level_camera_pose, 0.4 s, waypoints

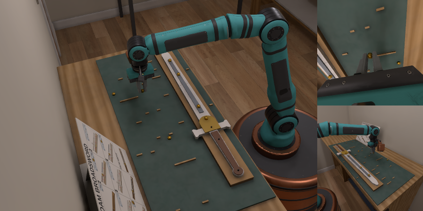R -132 1069 1189, 0 100 0, -94 0 -33, 15. Base. Camera 1167, -4 70 71, 100 5 0
R467767547500600500406500467015 B500500500

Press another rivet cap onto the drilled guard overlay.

R501767524500600500406500467000
